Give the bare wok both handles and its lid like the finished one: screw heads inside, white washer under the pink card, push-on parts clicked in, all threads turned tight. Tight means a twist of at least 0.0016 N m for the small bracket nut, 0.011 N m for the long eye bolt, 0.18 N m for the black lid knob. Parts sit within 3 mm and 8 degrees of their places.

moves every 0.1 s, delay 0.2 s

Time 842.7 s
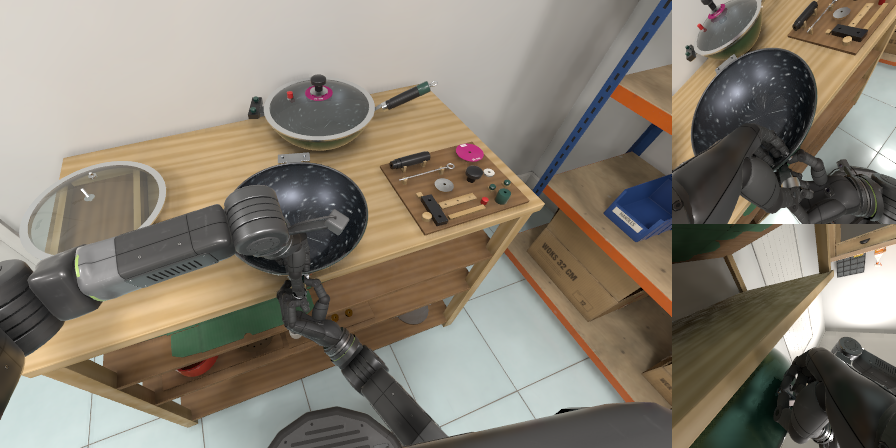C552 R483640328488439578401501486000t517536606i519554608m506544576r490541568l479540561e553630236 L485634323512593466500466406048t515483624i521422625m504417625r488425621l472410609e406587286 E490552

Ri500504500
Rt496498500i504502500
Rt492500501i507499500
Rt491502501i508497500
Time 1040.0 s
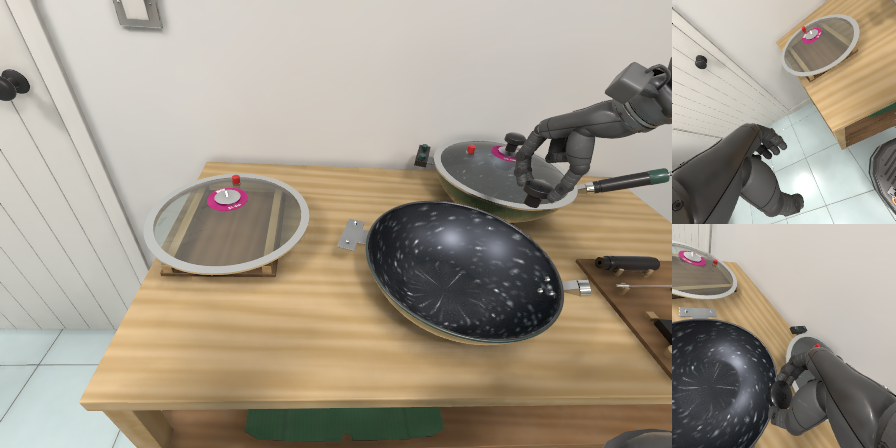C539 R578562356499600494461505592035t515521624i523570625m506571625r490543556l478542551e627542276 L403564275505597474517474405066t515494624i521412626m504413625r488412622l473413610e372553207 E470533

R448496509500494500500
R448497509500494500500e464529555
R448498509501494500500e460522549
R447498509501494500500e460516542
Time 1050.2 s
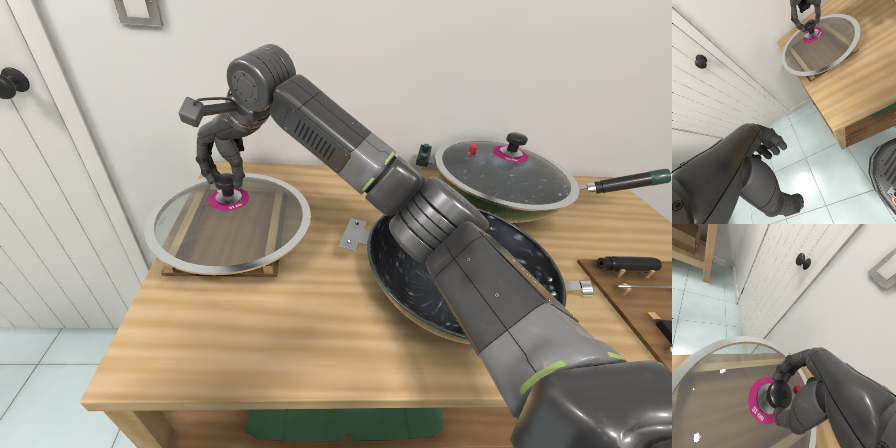C539 R454583379500600500421500561034t508522624i530567625m514574626r490542562l478541556e538565332 L403564275505597474517474405066t515494624i521412626m504413625r488412622l473413610e372553207 E470533

Rt509510498i493497499m493492498
Rt509511498i493497499m493491499
Rt508512498i493496499m494491499
Rt506512498i494495499m496491498
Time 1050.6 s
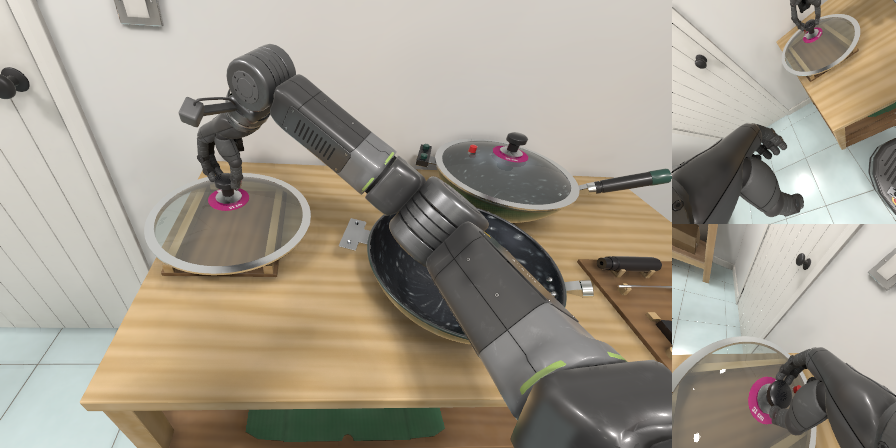C539 R454583378500600500421500561036t515521624i524571626m506573625r490542562l478541556e538565332 L403563275505597474517474405066t515494624i521412626m504413625r488412622l473413610e372552207 E470533

Rt505512498i496495499
Rt503500500i498501500m497499500
Rt503496500i500504500m497502500
Rt501496500m498503500
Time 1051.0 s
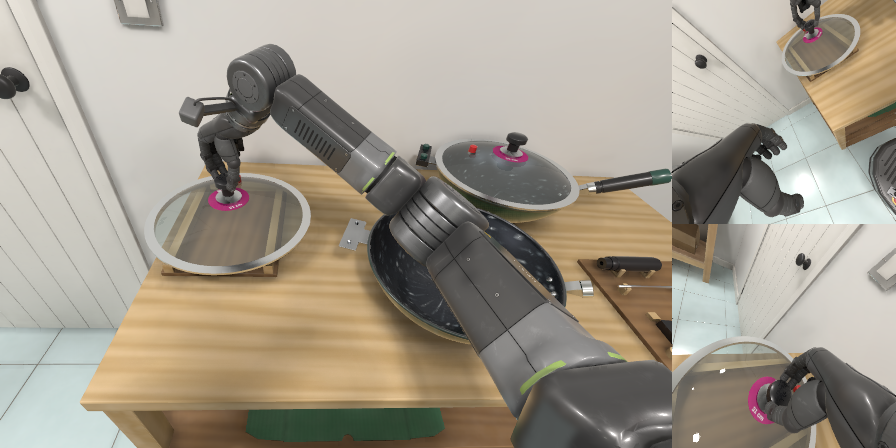C539 R454583379500600500421500561034t523523624i517573626m500569626r490542562l478541556e538565332 L403563275505597474517474405066t515494624i521412626m504413625r488412622l473413610e372552207 E470533

Rt496496500i506501500m503505500
Rt489496500i511497500m510506500
Rt484498500i514494500m514505500
Rt487501499i510493499m513502499
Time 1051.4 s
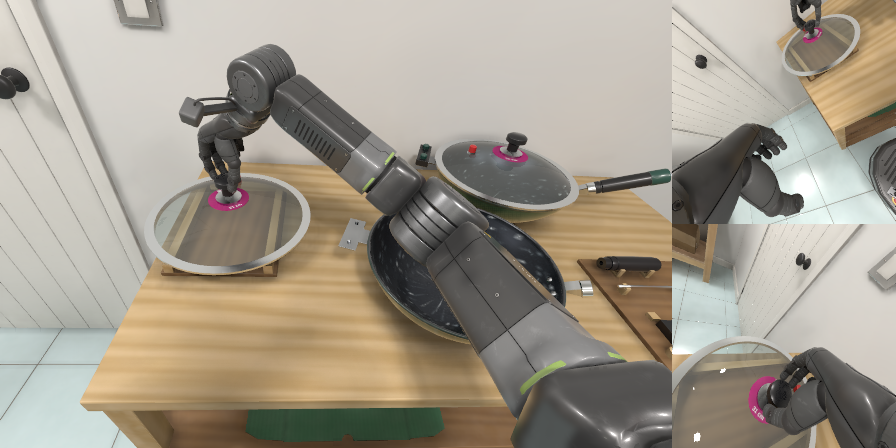C539 R454583378500600500421500561043t520518624i523576626m502575626r490542562l478541556e538566332 L403563275505597474517474405066t515494624i521412626m504413625r488412622l473413610e372553207 E470533

Rt493505499i504494499m507498499
Rt499510499i499493499m502494499
Rt502513499i496492499m499491499
Rt505510499m498492499
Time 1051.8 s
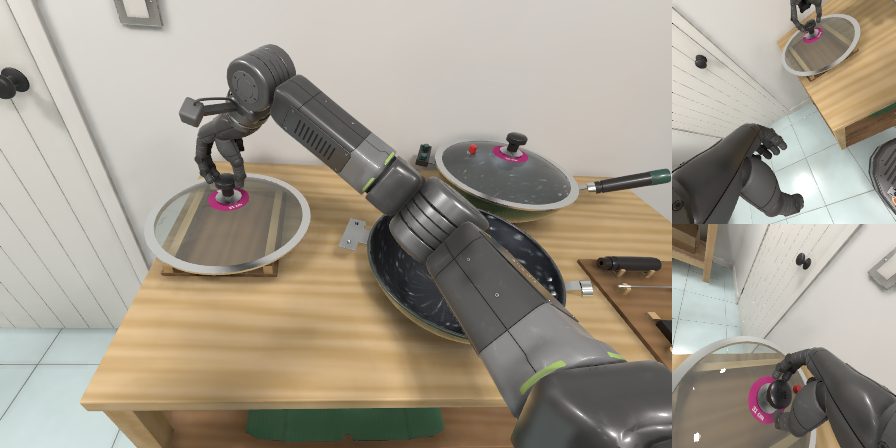C539 R454583378500600500421500561038t507520624i533568625m514576625r490542562l478541556e538566332 L403563275505597474517474405066t515494624i521412626m504413625r488412622l473413610e372553207 E470533

Rt506509499i496496499
Rt507509499i495497499m496493499
Rt508510498i494497499m495493498
Rt508510498i493497499m494493498
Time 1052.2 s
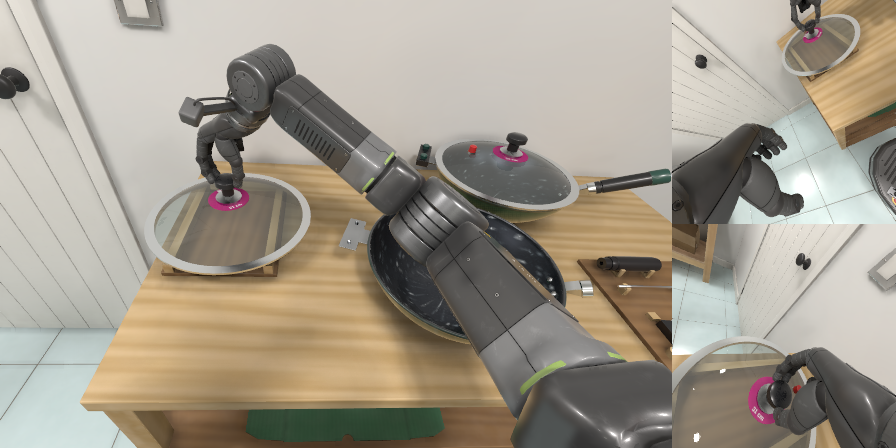C539 R454583379500600500421500561034t509522624i530567625m513573625r490542562l478541556e538565332 L403564275505597474517474405066t515494624i521412626m504413625r488412622l473413610e372553207 E470533

Rt509511498i493497499m494492498
Rt508511498i493497499m494491499
Rt508512498i494496499m495491499
Ri495495499m496491499
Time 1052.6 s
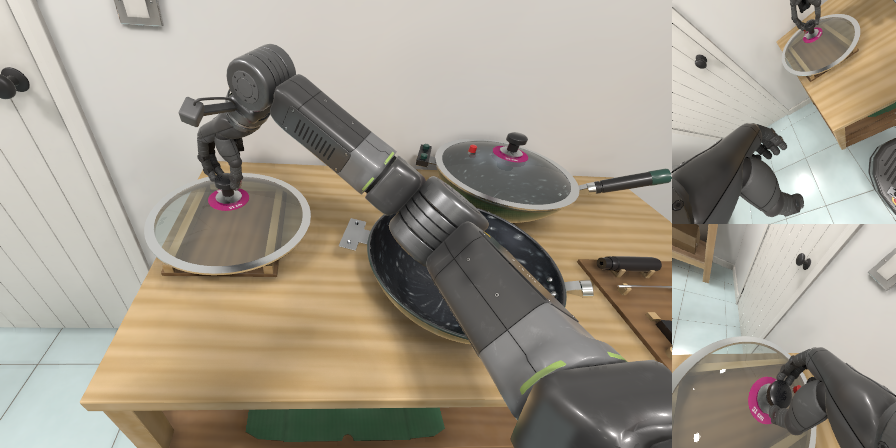C539 R454583378500600500421500561035t516522624i523571626m505572625r490542562l478541556e538565332 L403563275505597474517474405066t515494624i521412626m504413625r488412622l473413610e372552207 E470533

Rt504501500i497500500m497498500
Rt503498500i499503500m497502500
Rt503496500i500504500m497503500
Rt499496500i503502500m501504500
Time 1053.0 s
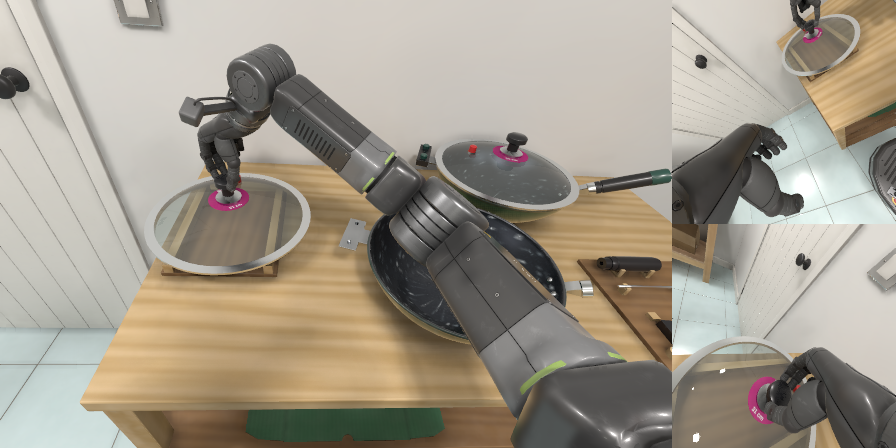C539 R454582379500600500421500561035t523522624i517574626m499569626r490542562l478541556e538565332 L403563275505597474517474405066t515494624i521412626m504413625r488412622l473413610e372553207 E470533

Rt492496500i509499500m507505500
R501499500t485497500i513495500m513505500
Rt485499500i513494500m514504500
Rt490503499i507494499m510500499
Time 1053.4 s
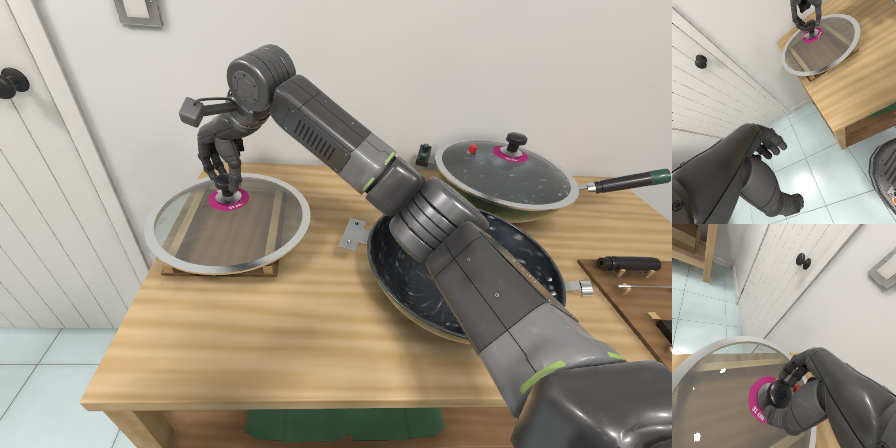C539 R454583378500600500421500561043t519517624i524576626m502575626r490542562l478541556e538566332 L403563275505597474517474405066t515494624i521412626m504413625r488412622l473413610e372553207 E470533

Rt497508499i501493499m504496499
Rt502512499i496492499m500492499
Rt503512499i496493499m499492499
Rt505510499i496495499m498493499
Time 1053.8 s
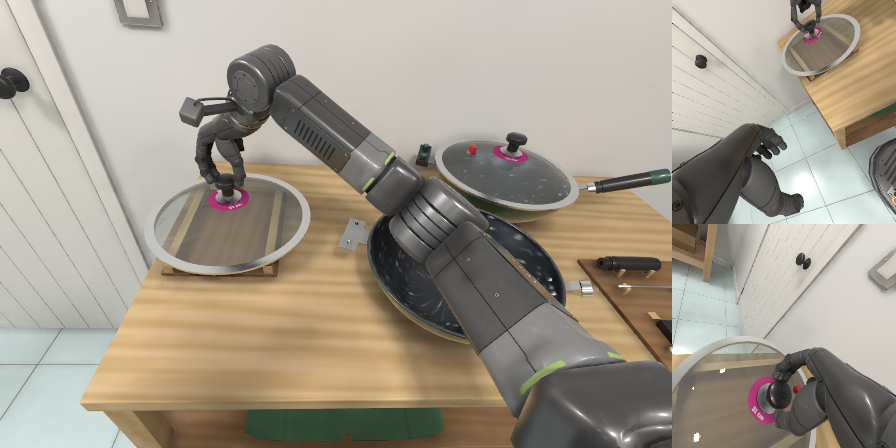C539 R454583379500600500421500561035t507521624i532567625m514575625r490542562l478541556e538566332 L403563275505597474517474405066t515494624i521412626m504413625r488412622l473413610e372553207 E470533

Rt506510499i496496500m497493499
Rt508510498i495497499m495493498
Rt509510498i494497499m494493498
Rt509511498i493497499m493492498
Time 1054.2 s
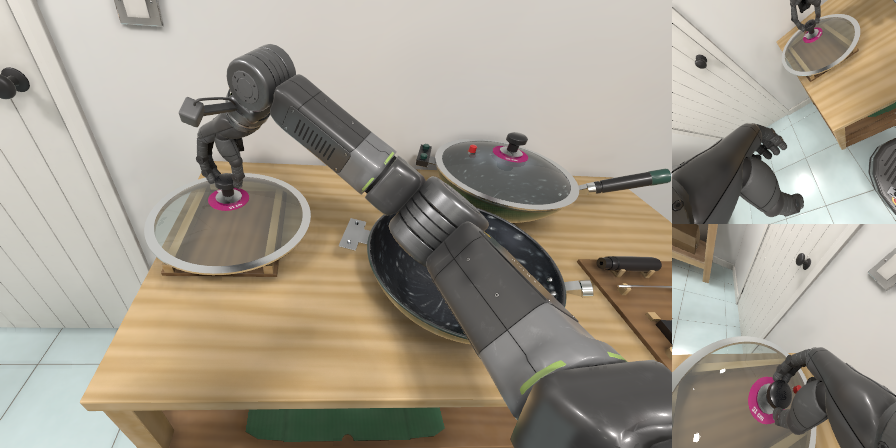C539 R454583379500600500421500561034t509521624i530568626m513573626r490542562l478541556e538565332 L403563275505597474517474405066t515494624i521412626m504413625r488412622l473413610e372553207 E470533

Rt509512498i492497499m494492499
Rt508512498i493496499m495491499
Rt506513498i494495499m496492499
Ri496495499m498492498
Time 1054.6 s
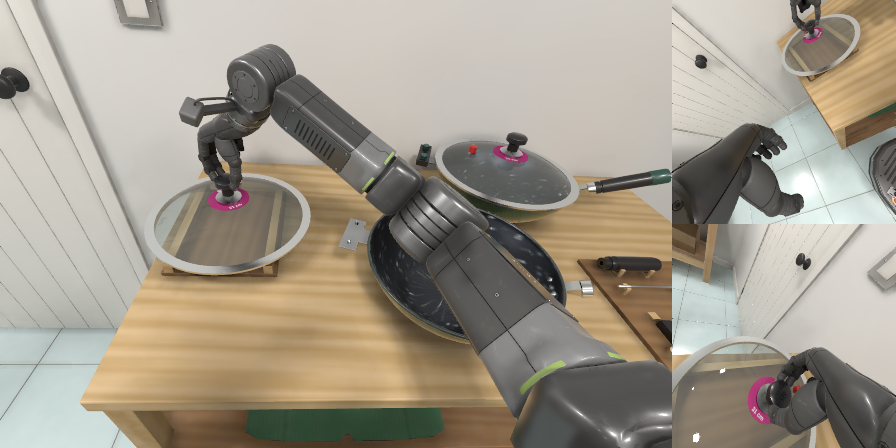C539 R454583379500600500421500561035t519522624i520572626m503570626r490542562l478541556e538565332 L403563275505597474517474405066t515494624i521412626m504413625r488412622l473413610e372553207 E470533

Rt503499499i498502499m497501499
Rt503496500i500504500m497503500
Rt501496500i502503500m499504500
R501499499t495496500i507501500m504505500
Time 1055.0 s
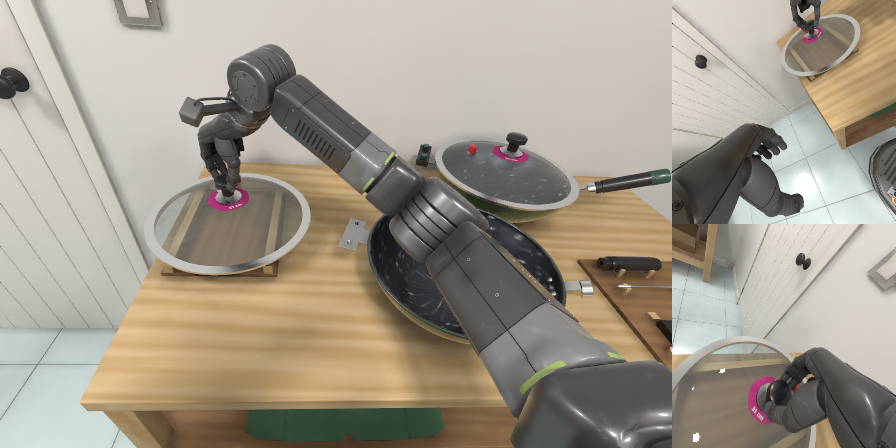C539 R454583379500600500421500561036t523522624i517574625m498570625r490542562l478541556e538565332 L403563275505597474517474405066t515494624i521412626m504413625r488412622l473413610e372553207 E470533

Rt488497500i512497500m511506500
Rt484498500i514494500m514505500
Rt488501500i509493500m512502500
Rt494506499i503493499m506497499
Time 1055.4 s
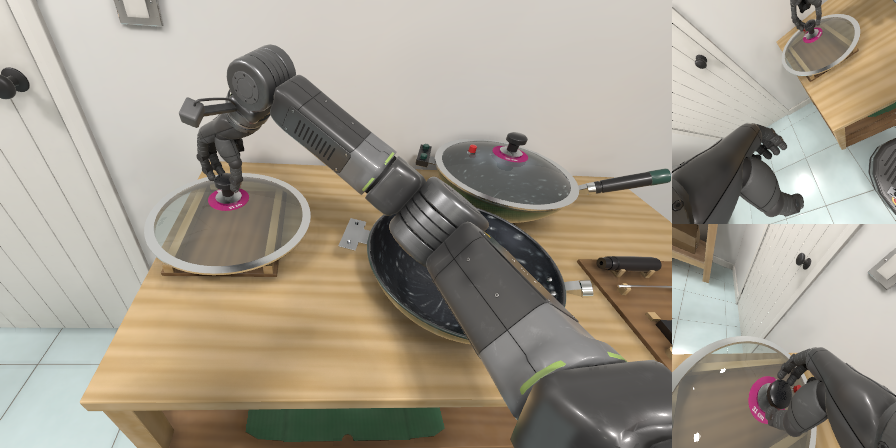C539 R454583379500600500421500561044t516517624i527575626m505576626r490542562l478541556e538566332 L403563275505597474517474405066t515494624i521412626m504413625r488412622l473413610e372553207 E470533

Rt500511499i498493499m501493499
Rt502513499i496493499m499491499
Rt505510499m498492499
Rt506510499i496496500
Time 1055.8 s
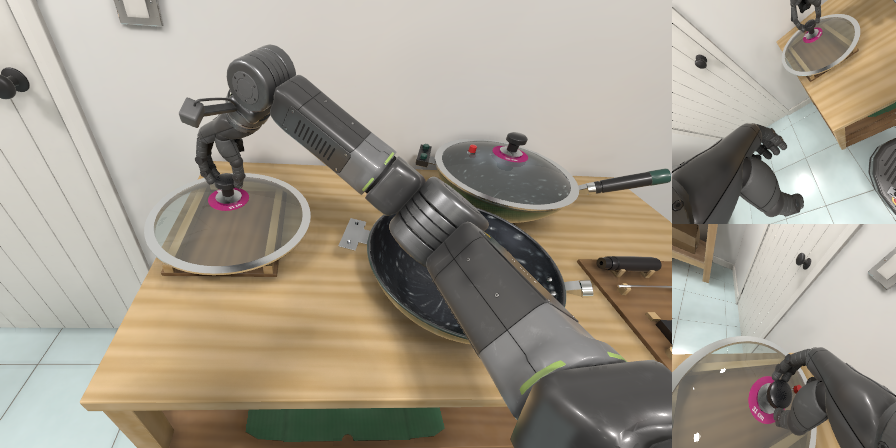C539 R454583379500600500421500561034t507522624i532567625m514574625r490542562l478541556e538566332 L403563275505597474517474405066t515494624i521412626m504413625r488412622l473413610e372553207 E470533

Rt507510498i495497499m496493498
Rt508510498i494497499m494493498
Rt509510498i493497499m493492499
Rt509511498i492497499m493492499
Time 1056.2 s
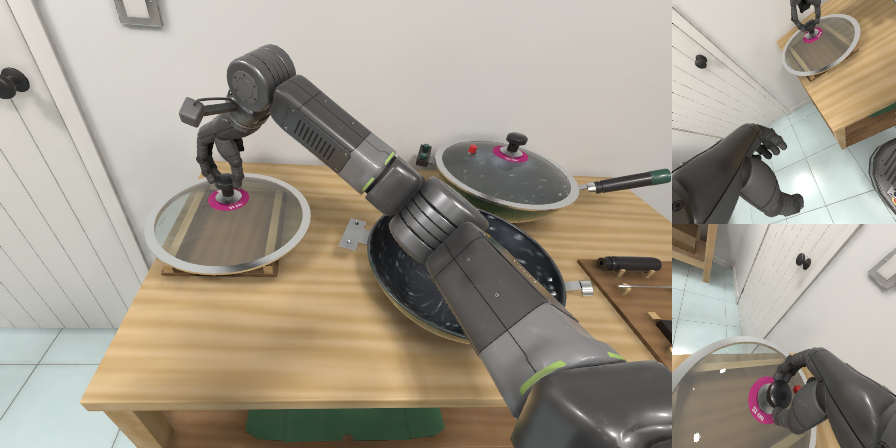C539 R454583379500600500421500561035t510522624i529568626m512573625r490542562l478541556e538566332 L403563275505597474517474405066t515494624i521412626m504413625r488412622l473413610e372553207 E470533

Rt508512498i492496499m494491499
Rt506512498i494496499m496491498
Rt505512498i495495499m498492498
Rt503501500i498501500m497499500
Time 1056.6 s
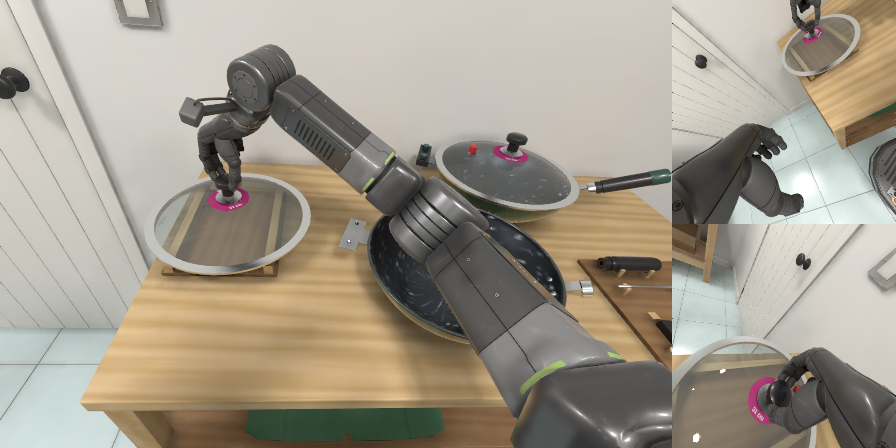C539 R454583379500600500421500561035t520522625i520572626m502570626r490542562l478541556e538566332 L403564275505597474517474405066t515494624i521412626m504413625r488412622l473413610e372553207 E470533

Rt503497500i499504500m497502500
Rt502496500i501504500m497503500
Rt497496499i505502499m502505499
Rt490496500i510498500m509506500
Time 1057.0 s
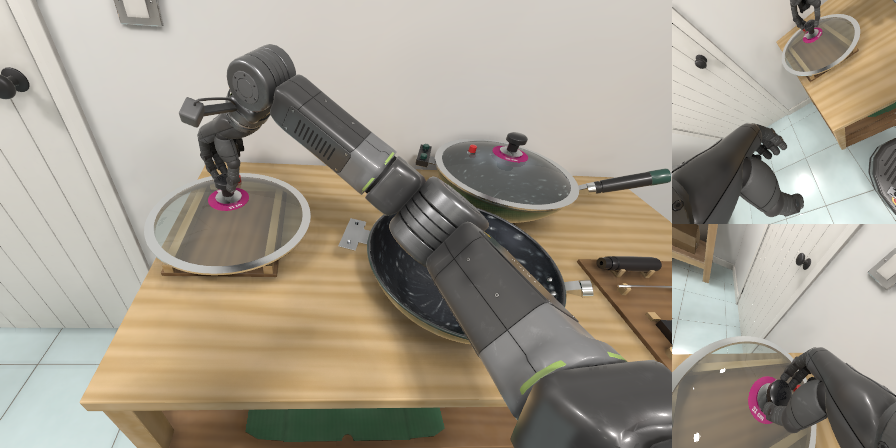C539 R454583378500600500421500561038t524521625i517576626m498570626r490542562l478541556e538566332 L403563275505597474517474405066t515494624i521412626m504413625r488412622l473413610e372553207 E470533

Rt485498500i513494500m514505500
Rt486500500i512493500m514503500
Rt492504499i506493499m508499499
Rt498509499i500493499m503495499
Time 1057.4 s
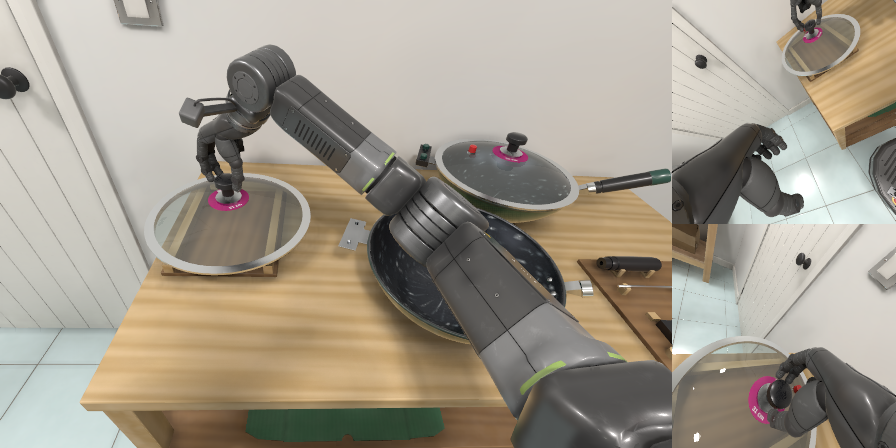C539 R454583379500600500421500561043t510517624i531572626m511577626r490542562l478541556e538566332 L403563275505597474517474405066t515494624i521412626m504413625r488412622l473413610e372553207 E470533

Rt502513499i496492499m499492499
Rt505511499i496494499m498492499
Ri496496499
Rt506509499i495497499m497493499
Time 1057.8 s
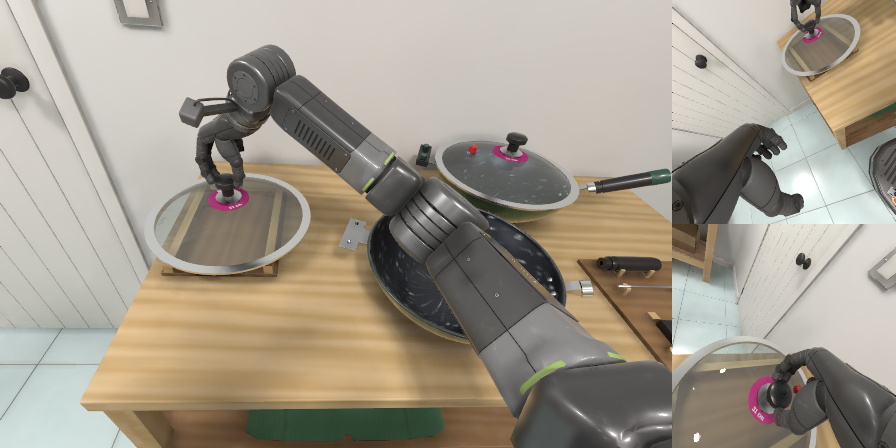C539 R454583379500600500421500561033t508522624i532566625m514574625r490542562l478541556e538566332 L403563275505597474517474405066t515494624i521412626m504413625r488412622l473413610e372553207 E470533

Rt507510498i494497499m495493498
Rt508510498i494497499m494492498
Rt509511498i493497499m493492498
Rt509511498i493497499m494491499
